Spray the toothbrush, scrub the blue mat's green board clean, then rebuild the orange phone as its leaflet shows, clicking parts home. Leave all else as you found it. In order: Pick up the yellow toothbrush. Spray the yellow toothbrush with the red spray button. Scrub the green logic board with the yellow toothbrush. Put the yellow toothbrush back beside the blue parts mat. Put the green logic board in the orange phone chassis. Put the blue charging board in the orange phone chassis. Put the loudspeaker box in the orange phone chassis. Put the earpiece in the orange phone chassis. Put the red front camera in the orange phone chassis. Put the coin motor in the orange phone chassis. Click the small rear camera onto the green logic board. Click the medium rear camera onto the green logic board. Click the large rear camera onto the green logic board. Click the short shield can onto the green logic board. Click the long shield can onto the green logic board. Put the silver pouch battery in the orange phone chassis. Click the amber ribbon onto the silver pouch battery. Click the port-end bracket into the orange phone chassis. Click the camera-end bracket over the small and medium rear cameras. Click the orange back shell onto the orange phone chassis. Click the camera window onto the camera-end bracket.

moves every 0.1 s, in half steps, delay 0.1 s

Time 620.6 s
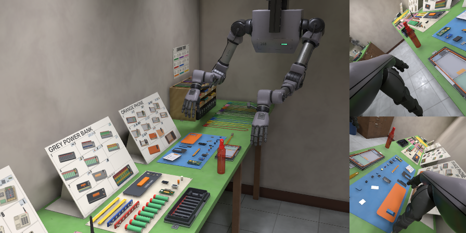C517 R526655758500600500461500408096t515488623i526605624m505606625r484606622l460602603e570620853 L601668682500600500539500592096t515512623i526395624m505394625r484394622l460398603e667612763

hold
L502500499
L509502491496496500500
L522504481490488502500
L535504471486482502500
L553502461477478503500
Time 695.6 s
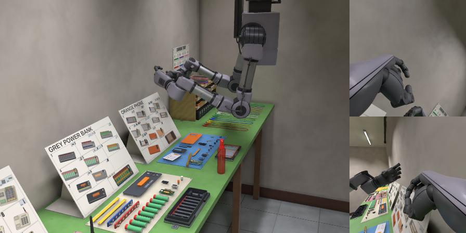C517 R496614767502551414419450469000t515539608i521550609m505544568r488541561l473539555e592624810 L484588741512484598594535494009t515471608i522436610m505457574r489460566l473462559e580627684

B504496493
Ri500498499 B505496492
B505495491
B506495490
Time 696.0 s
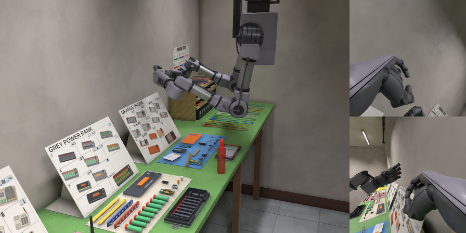C517 R496614771500551414418450471000t515539608i521550609m505544568r488541561l473539555e593624812 L483588746514484598593535492009t515471608i522436610m505457574r489460566l473462559e577627686

L500500500 B506494489
B506494487
B507493486
B508493486
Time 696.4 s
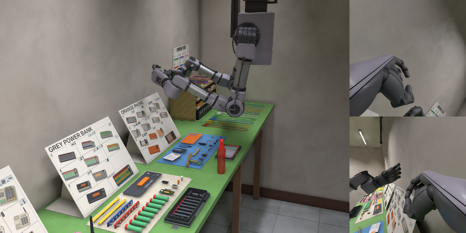C517 R495614777497551414417450473000t515539608i521550609m505544568r488541561l473539555e593624815 L481588752517484597593535489009t515471608i522436610m505457574r489460566l473462559e574627690

B508493486
B507493486
B508492485
B508492485
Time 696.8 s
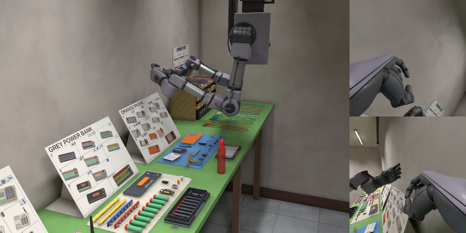C517 R494614786493551414416450477000t515539608i521550609m505544568r488541561l473539555e594624819 L480588762522484596593535485009t515471608i522436610m505457574r489460566l473462559e569627695

B508492486
B507493486
B507493486
B507493486
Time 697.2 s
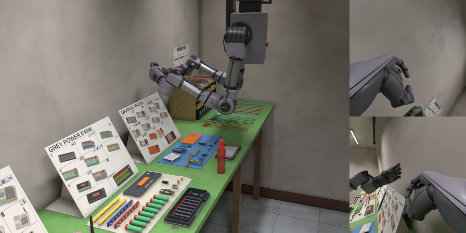C517 R494614795489551415415450481000t515539608i521550609m505544568r488541561l473539555e595624823 L478588771526484595592535481009t515471608i522436610m505457574r489460566l473462559e565627700

B507493487
B507494488
B507494489
B506495490
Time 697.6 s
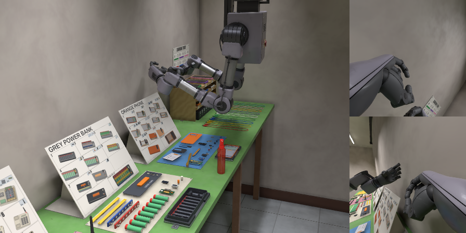C517 R494614802486551415415450484000t515539608i521550609m505544568r488541561l473539555e596624827 L477588779530484594591535477009t515471608i522436610m505457574r489460566l473462559e561627705

B505495490
B504496491
B503496493
B503497495
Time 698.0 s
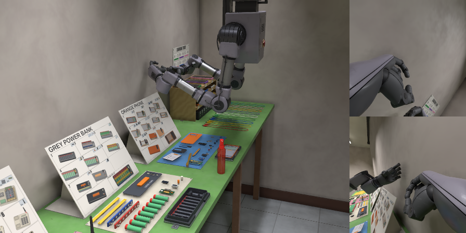C517 R494614808484551415414450487000t515539608i521550609m505544568r488541561l473539555e597624830 L477588785532484593590535475009t515471608i522436610m505457574r489460566l473462559e558627709

B502498496
B502499497
hold
hold
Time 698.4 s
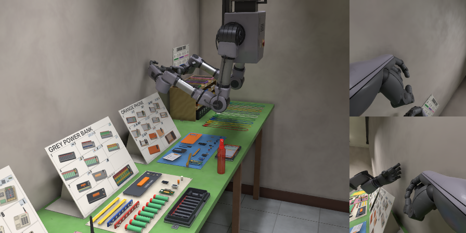C517 R494614810483551416414450488000t515539608i521550609m505544568r488541561l473539555e597624831 L477588787533484593590535474009t515471608i522436610m505457574r489460566l473462559e557627711

B500499499
B501498497
B502498495
B503497494
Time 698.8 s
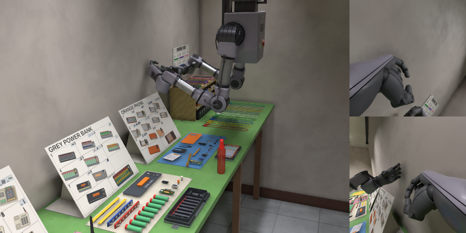C517 R494614811482551416414450488000t515539608i521550609m505544568r488541561l473539555e597624831 L477588788534484593590535473009t515471608i522436610m505457574r489460566l473462559e557627711

B504497494
B504497494
B504497494
B503496493
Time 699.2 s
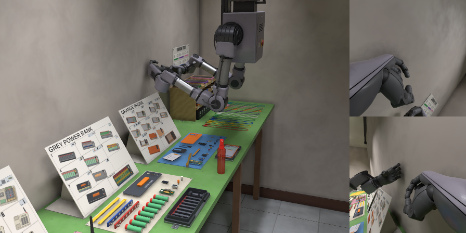C517 R494614814481551416414450490000t515539608i521550609m505544568r488541561l473539555e598624833 L476588792535484592589535472009t515471608i522436610m505457574r489460566l473462559e555627713

B503496493
B503497494
B503498496
B502499497
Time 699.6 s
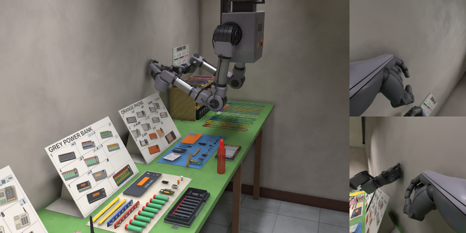C517 R495614818479551416414450491000t515539608i521550609m505544568r488541561l473539555e599624835 L476588796537484592589535470009t515471608i522436610m505457574r489460566l473462559e554627716

hold
hold
hold
hold
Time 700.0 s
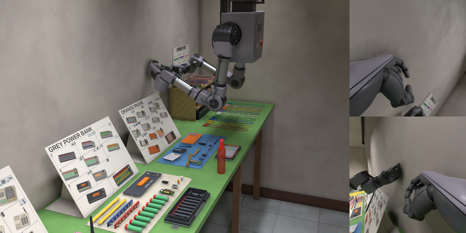C517 R495614819479551417414450491000t515539608i521550609m505544568r488541561l473539555e599624835 L476588797537484591589535470009t515471608i522437609m505457574r489460566l473462559e553627717

Li500499500
hold
hold
hold
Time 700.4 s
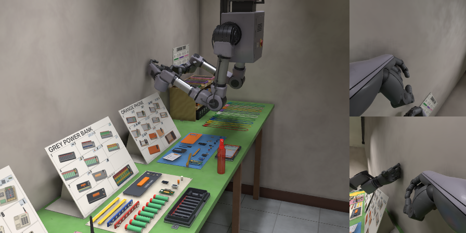C517 R495614819479551417414450491000t515539608i521550609m505544568r488541561l473539555e599624835 L476588797537484591589535470009t515471608i522436609m505457574r489460566l473462559e553627717

hold
hold
hold
hold
